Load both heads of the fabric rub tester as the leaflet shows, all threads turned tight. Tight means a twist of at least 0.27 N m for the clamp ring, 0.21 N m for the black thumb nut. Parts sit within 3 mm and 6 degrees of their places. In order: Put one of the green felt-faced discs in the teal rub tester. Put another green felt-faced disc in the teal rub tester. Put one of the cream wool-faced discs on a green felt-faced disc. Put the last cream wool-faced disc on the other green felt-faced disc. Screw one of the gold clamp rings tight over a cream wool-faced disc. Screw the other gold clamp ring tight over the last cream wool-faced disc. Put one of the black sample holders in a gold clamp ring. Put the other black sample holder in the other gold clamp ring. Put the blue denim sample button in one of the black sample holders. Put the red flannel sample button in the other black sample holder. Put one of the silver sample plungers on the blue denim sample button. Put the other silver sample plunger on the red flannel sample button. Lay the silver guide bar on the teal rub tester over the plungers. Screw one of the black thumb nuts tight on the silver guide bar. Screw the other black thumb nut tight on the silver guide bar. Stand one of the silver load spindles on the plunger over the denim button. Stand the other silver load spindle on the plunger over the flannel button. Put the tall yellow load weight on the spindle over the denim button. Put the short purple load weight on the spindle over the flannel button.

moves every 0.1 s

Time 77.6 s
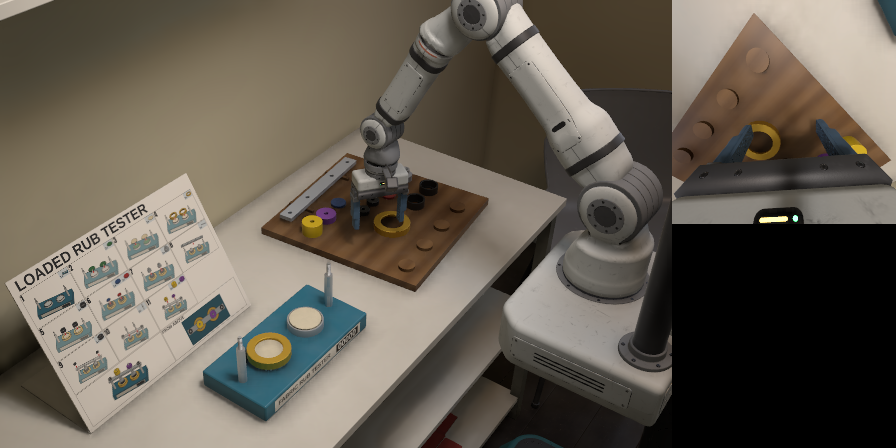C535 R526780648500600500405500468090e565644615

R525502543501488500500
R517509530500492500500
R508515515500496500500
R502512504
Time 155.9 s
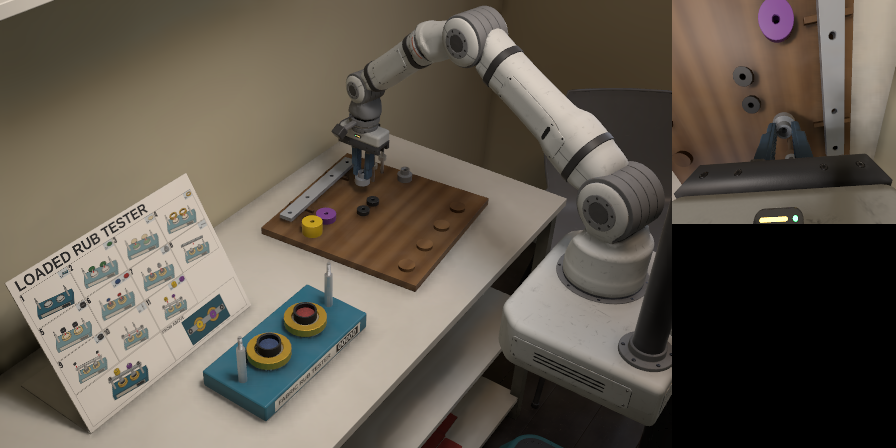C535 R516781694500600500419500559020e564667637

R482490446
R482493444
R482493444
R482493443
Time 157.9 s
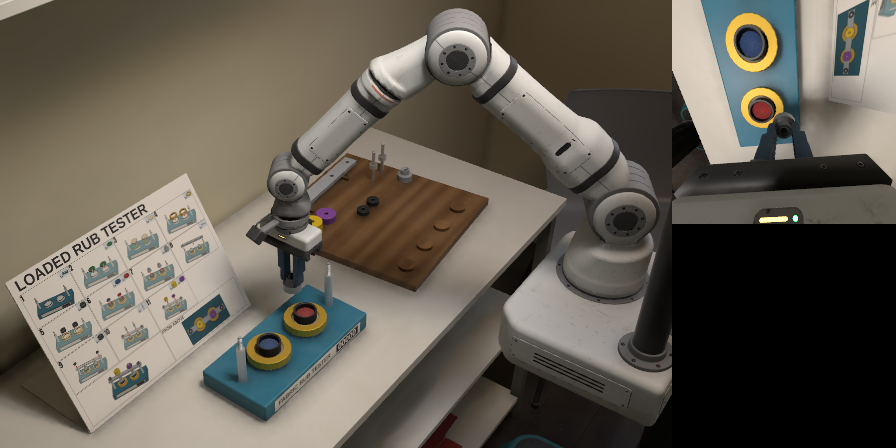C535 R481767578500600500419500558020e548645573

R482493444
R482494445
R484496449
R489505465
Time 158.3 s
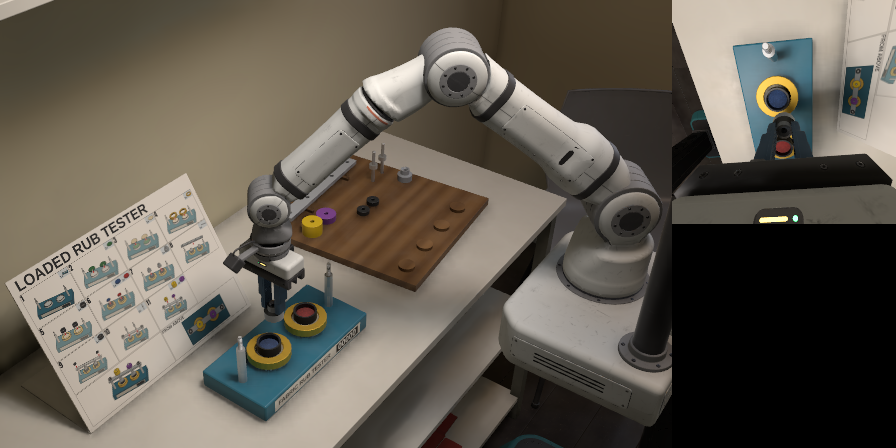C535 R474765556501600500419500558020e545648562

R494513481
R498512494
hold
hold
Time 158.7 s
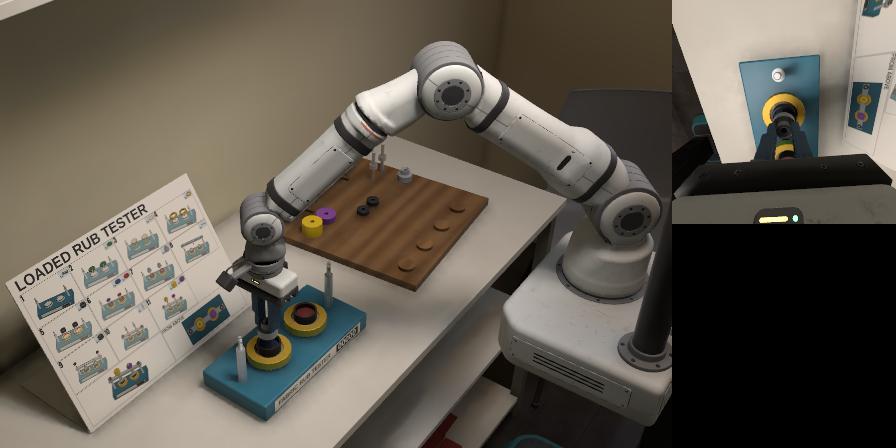C535 R472768551500600500419500558020e543651559

hold
hold
R501508500
R501516500
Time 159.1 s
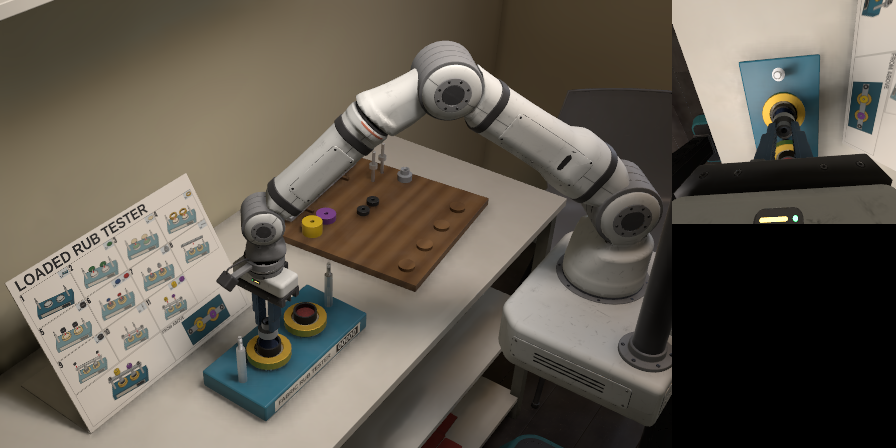C535 R472769551500600500419500558020e543651559

R501517500
R500511500
R501506500
R500505500
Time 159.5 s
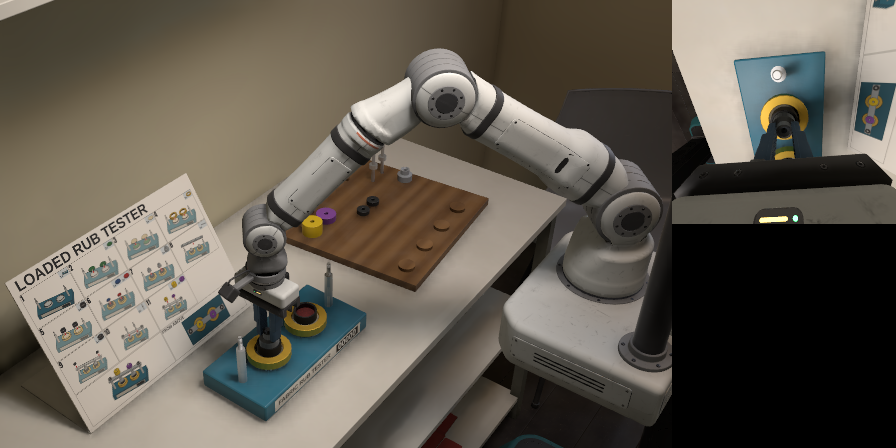C535 R472775551500600500419500558020e541654559

R500503500
R500502500
hold
hold
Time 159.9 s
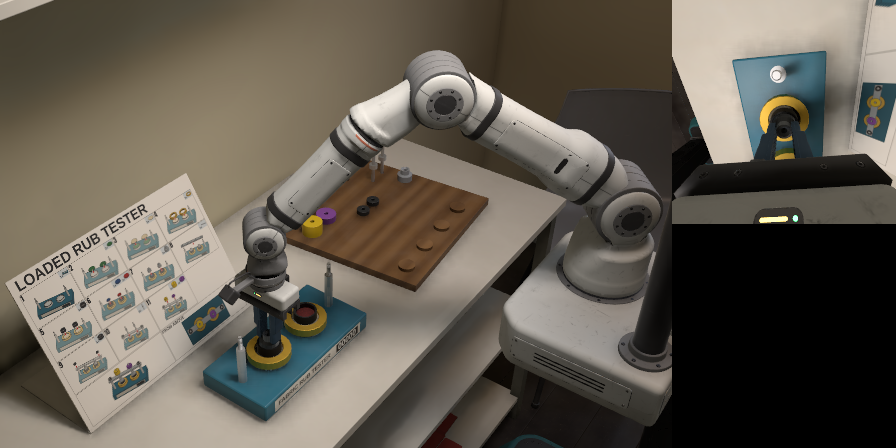C535 R472776551500600500419500558020e540655559

R500500500500500500510
hold
hold
hold
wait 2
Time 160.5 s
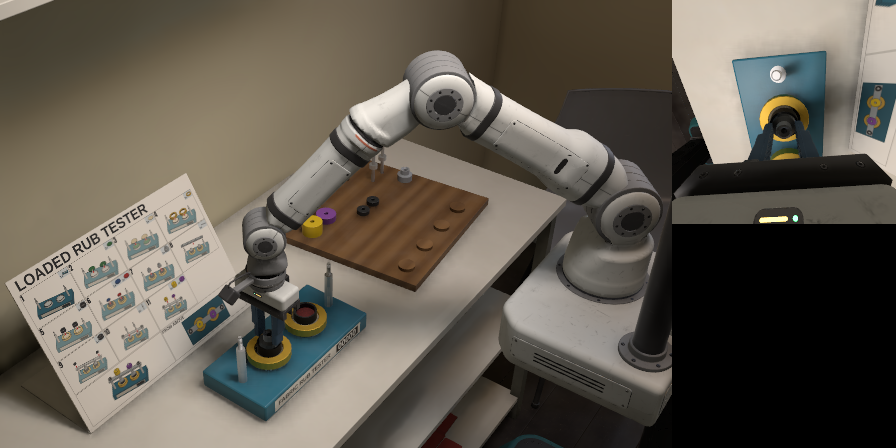C535 R472776551500600500419500558030e540655559

R500491500
R500480500500500500504
R500465501
R502457504
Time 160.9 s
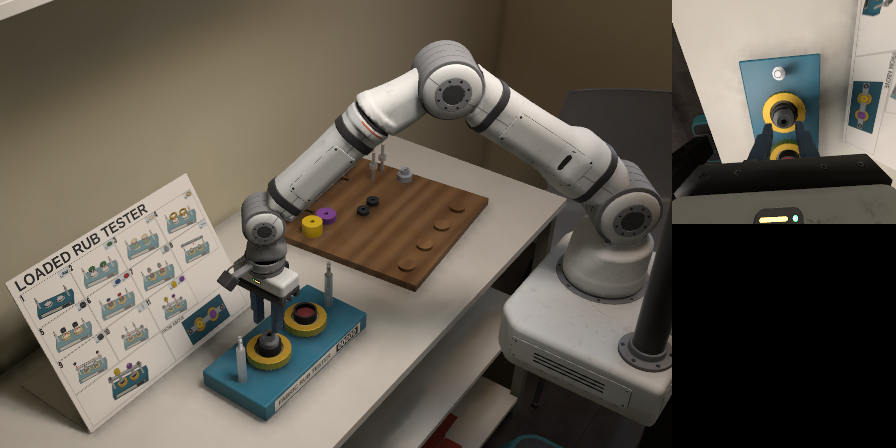C535 R472766551500600500419500558034e543651559

R508459518
R516470533
R521486546
R523499551
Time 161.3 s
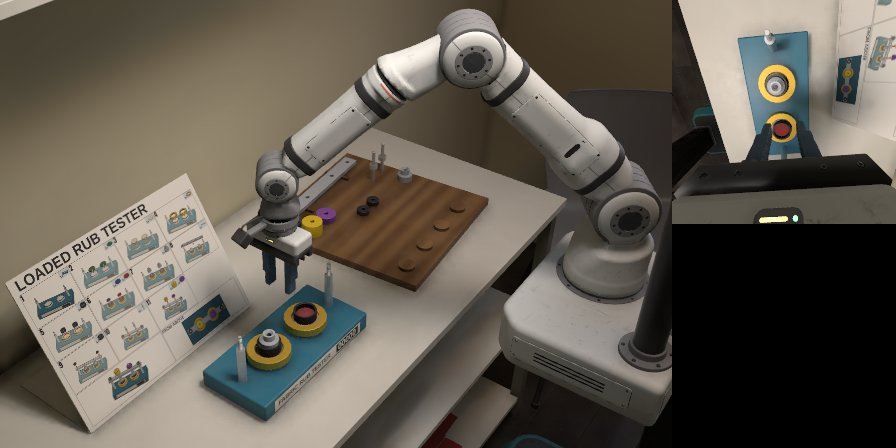C535 R477756563500600500419500558034e551641566

R524506552
R524506552
R524505552
R524505553
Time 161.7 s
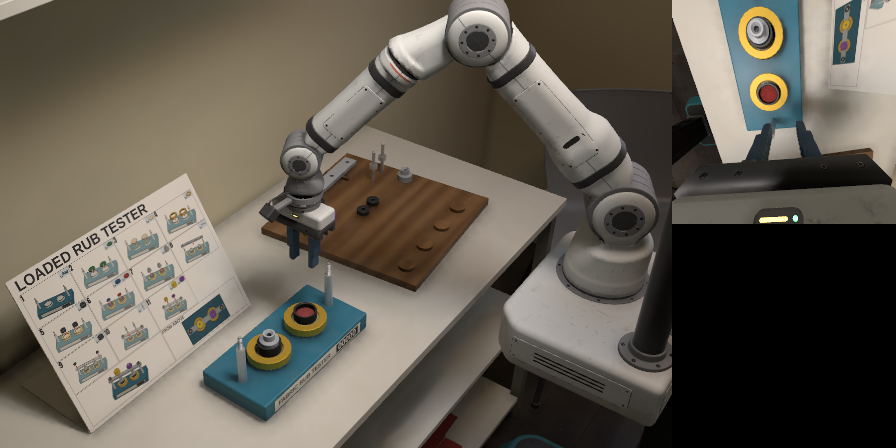C535 R488758587500600500419500558034e555637576

R524506553
R524506552
R524506552
R524505552
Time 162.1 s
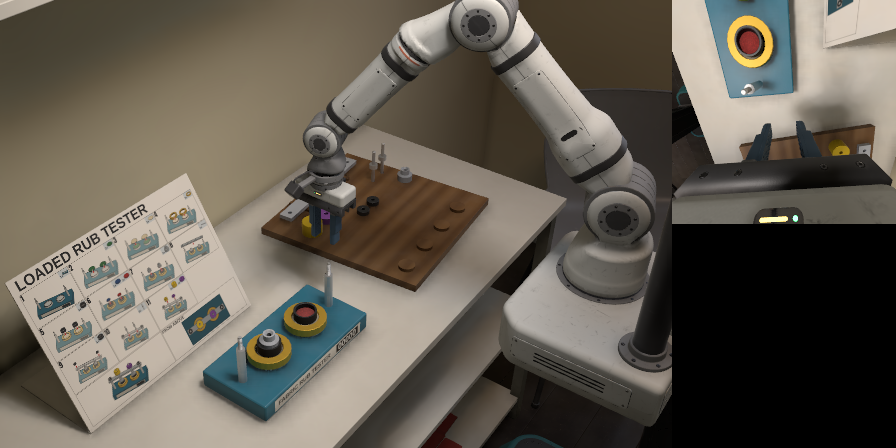C535 R498761609500600499419500558034e559636587

R524505553
R524505553
R524506552
R524506552
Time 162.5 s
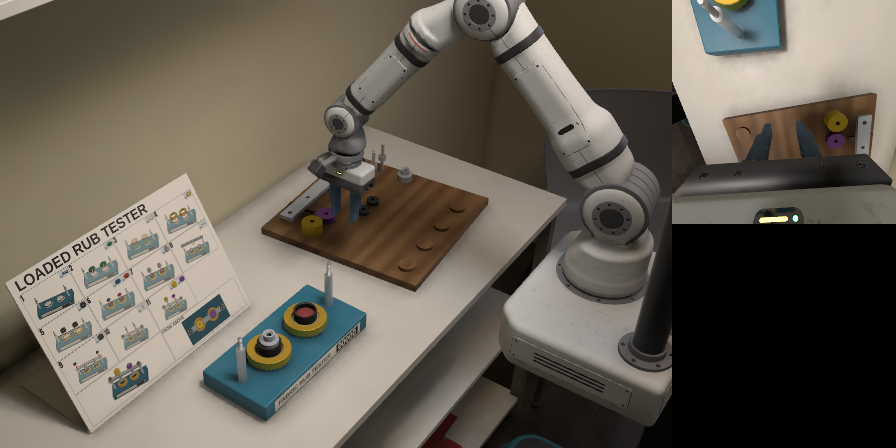C535 R508763630500600499419500558034e563637599

R524506552
R524506553
R524506552
R524506552
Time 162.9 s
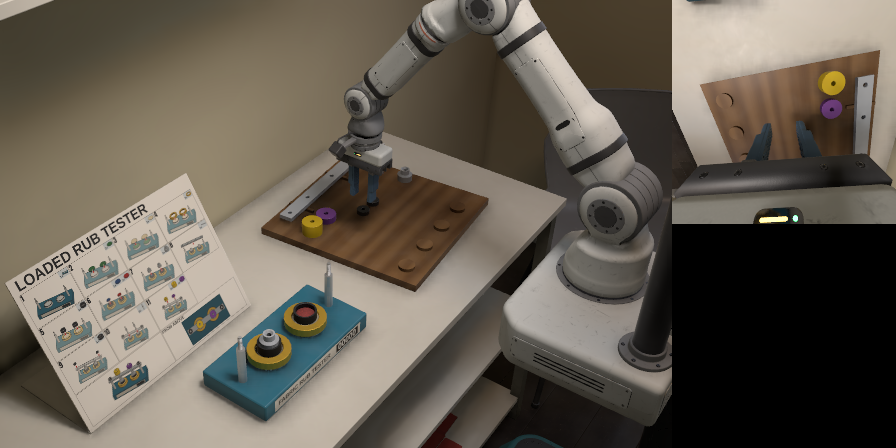C535 R517766652500600499419500558034e567640611

R524506552
R524506552
R524506552
R524505553
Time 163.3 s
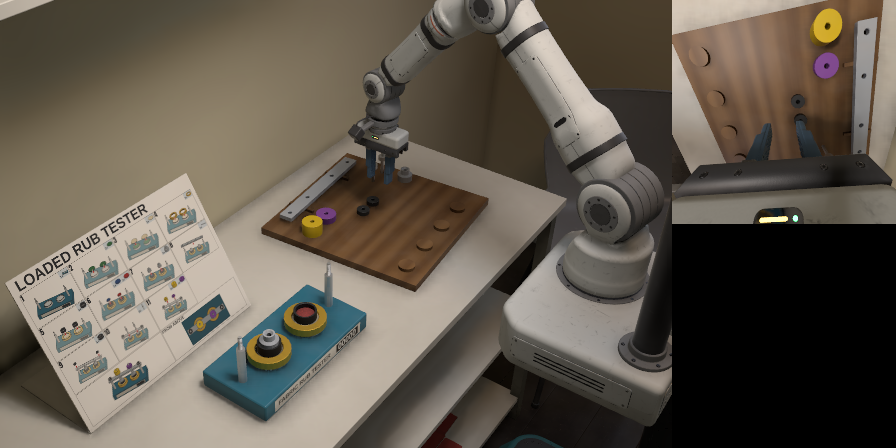C535 R527768674500600499419500558034e571645623

R524505552
R524506552
R524506552
R524507552
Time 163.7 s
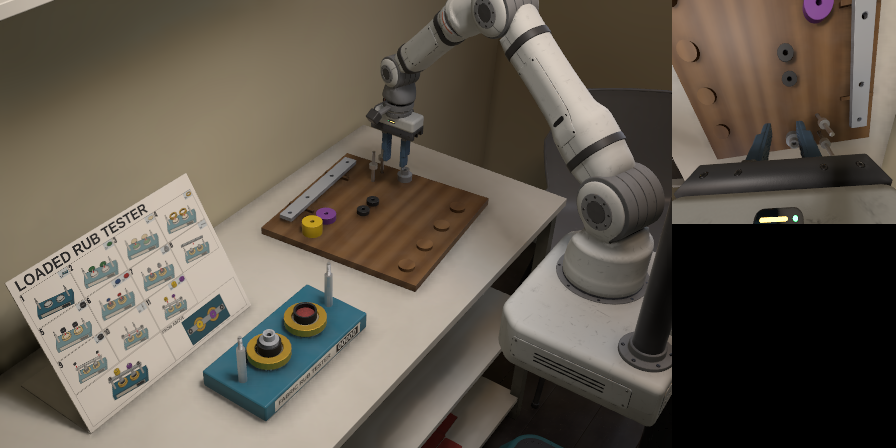C535 R537771696500600499419500558034e576652635

R522511548
R519517542
R512522526
R505523511
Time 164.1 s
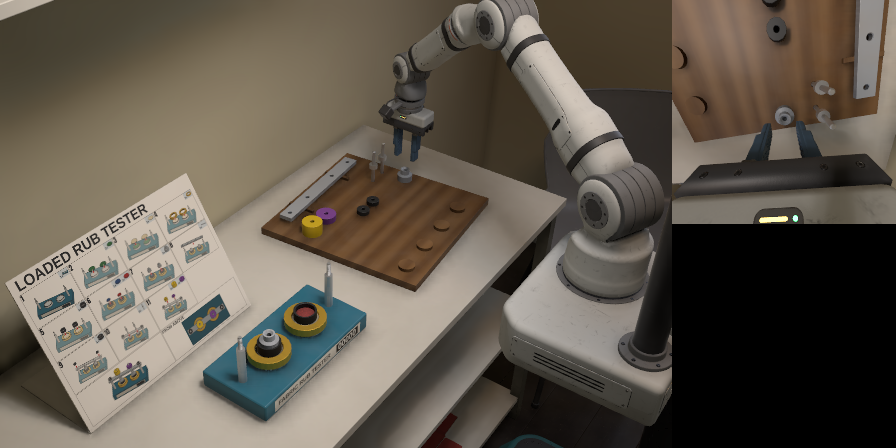C535 R543778710500600499419500558034e579663645

R501514502
R500505500
hold
hold
hold
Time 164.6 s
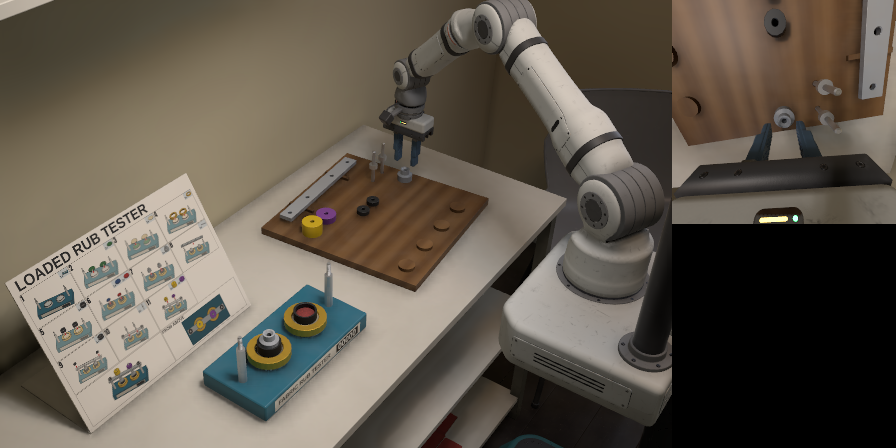C535 R543781710500600500419500558034e579666646

hold
R500509499
R499518499
R499519499
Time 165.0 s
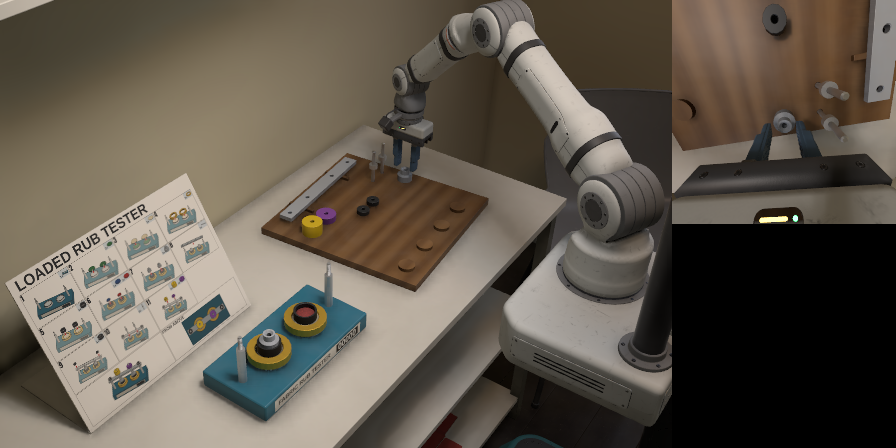C535 R543785710500600500419500558034e578668647

R499513500
R500507500
R500504500
hold
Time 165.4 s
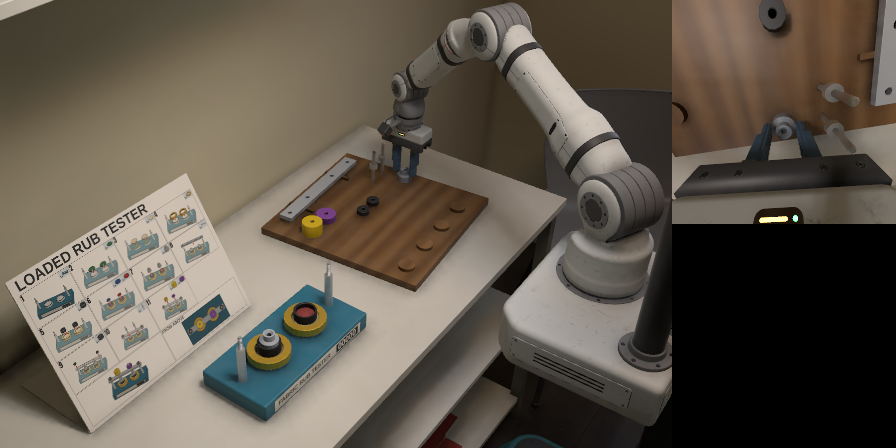C535 R543788710500600500419500558034e578670648

hold
R501500500500500500478
hold
hold
hold
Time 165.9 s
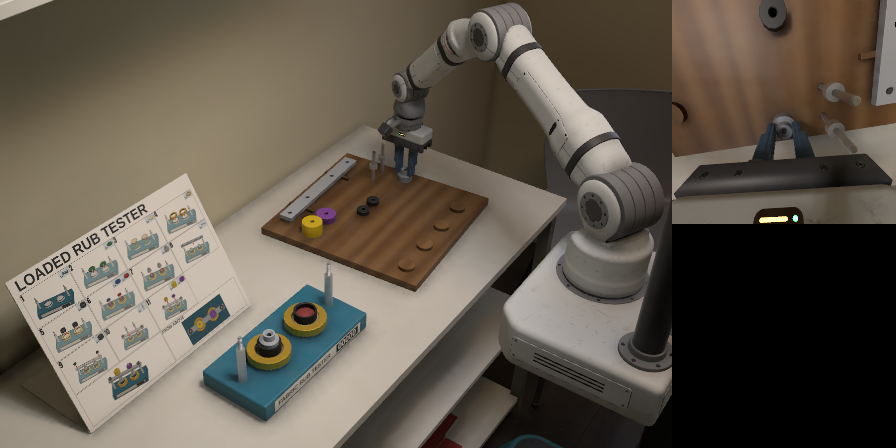C535 R543788710500600500419500558021e578670648

hold
hold
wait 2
R500491500
R499482497
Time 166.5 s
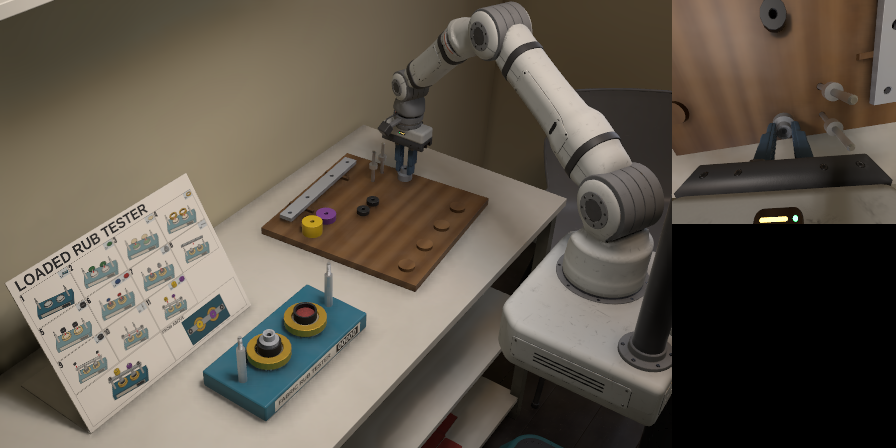C535 R543786710500600500419500558021e578670648

R494476485
R488476470
R482479458
R480483451
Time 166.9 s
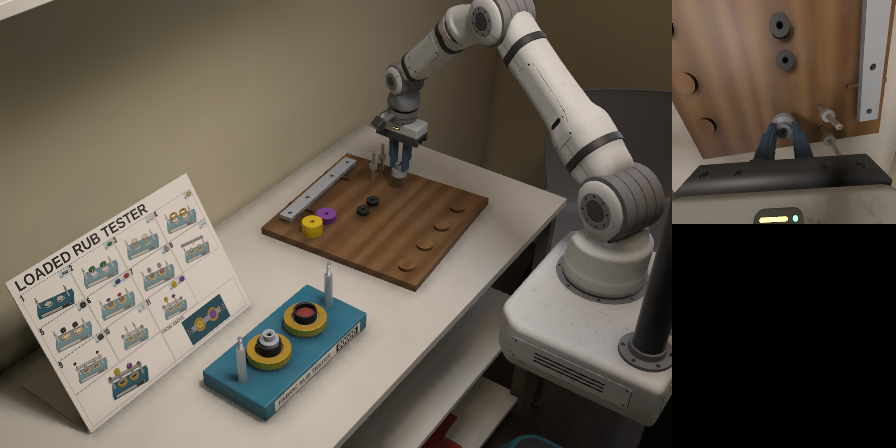C535 R537777697500600500419500558021e576659640

R479486448
R479487448
R479487448
R479486448
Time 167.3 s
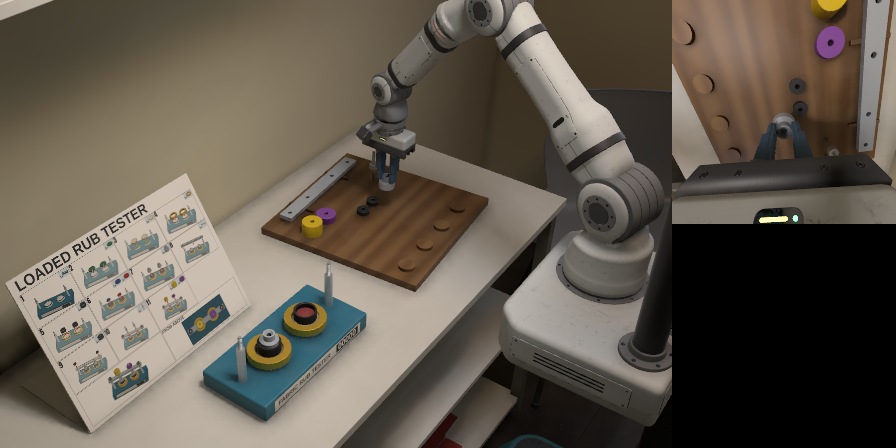C535 R529772676500600500419500558021e572649628

R478486449
R479486448
R479487448
R479487448
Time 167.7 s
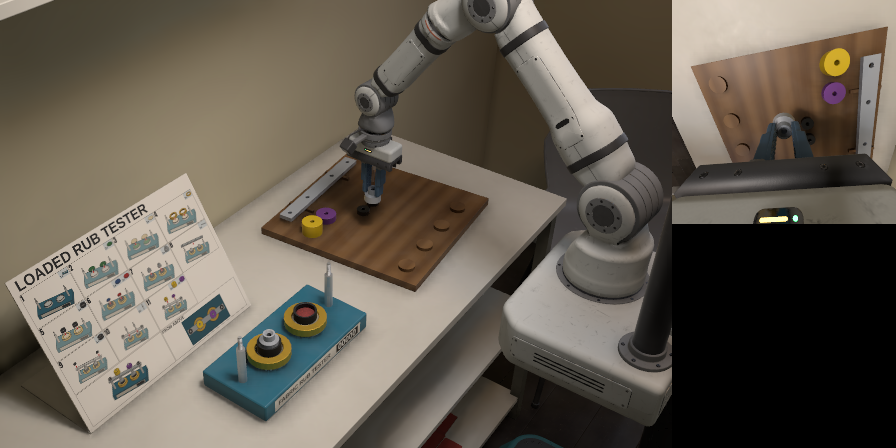C535 R521767654500600500419500559021e569641615

R479487449
R479486449
R479486448
R479487448
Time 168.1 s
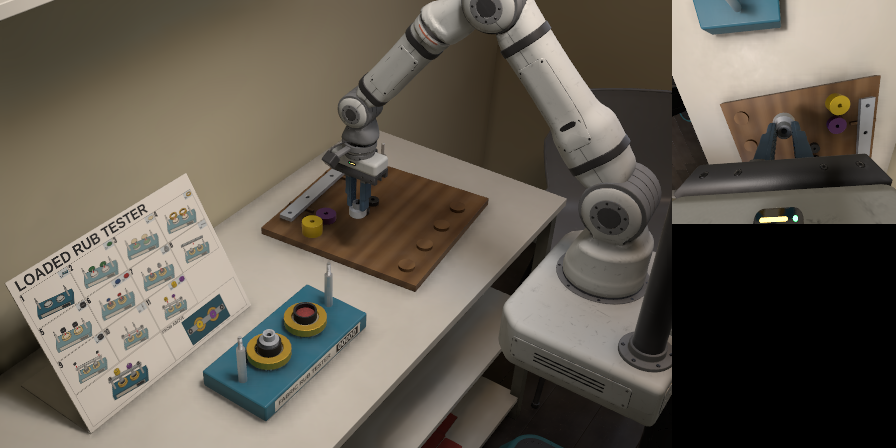C535 R512761633500600500419500559021e567635602

R478487448
R479487449
R479486448
R479486448
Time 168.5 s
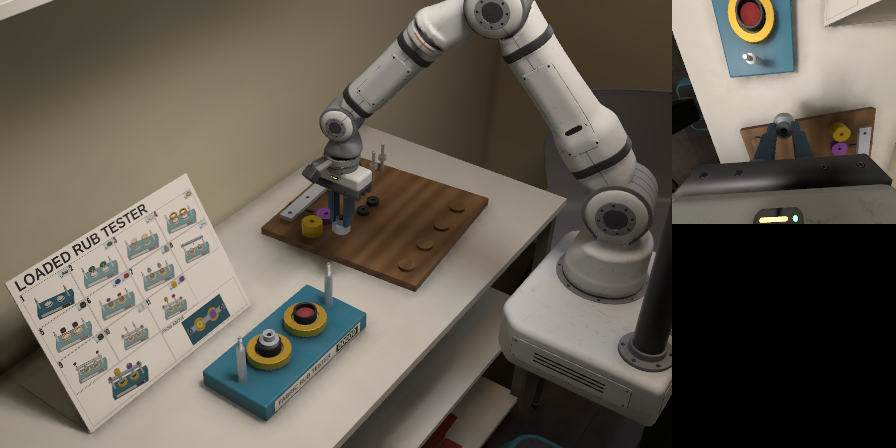C535 R503756611500600500419500559021e565632590

R478486448
R479487449
R479488449
R479489449
